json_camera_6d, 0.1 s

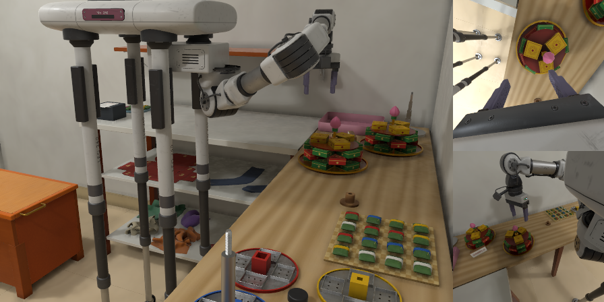R 312 -204 1353, 1 95 31, 99 -5 11, 80. Base. Camera 479, 1 -95 -30
{"arm": {"position": [0.312, -0.204, 1.353], "rotation": [-0.123, -0.304, 0.945, 0.992, -0.049, 0.114], "gripper": 0.080}, "base": [0.000, 0.000, 0.000]}

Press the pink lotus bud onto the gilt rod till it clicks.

{"done": true}
